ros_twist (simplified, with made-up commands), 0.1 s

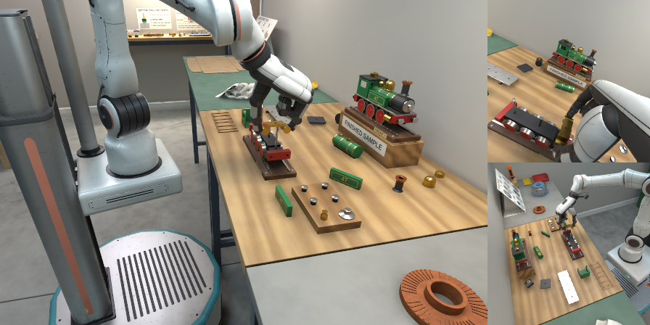R 377 -331 976, 5 24 -97, 97 -23 0, 45, tips 21 18 177, 21 104 178, 9 65 89, -14 61 79, -31 59 72. Base. Camera -11 -928 1260, 39 78 -48, 90 -44 1

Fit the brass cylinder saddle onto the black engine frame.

twist: {linear: {x: 0.008, y: -0.006, z: -0.006}, angular: {x: -0.03, y: -0.06, z: -0.09}}
gripper: {position: 0.030}
thumb: {thumb_x: 0.000, thumb_y: 0.000, thumb_z: 0.000}
index: {index_x: 0.000, index_y: 0.000, index_z: 0.000}
middle: {middle_x: 0.000, middle_y: 0.000, middle_z: 0.000}
ring: {ring_x: 0.000, ring_y: 0.000, ring_z: 0.000}
little: {little_x: 0.000, little_y: 0.000, little_z: 0.000}
cmd_vel: {linear: {x: 0.000, y: 0.000}, angular: {z: 0.00}}
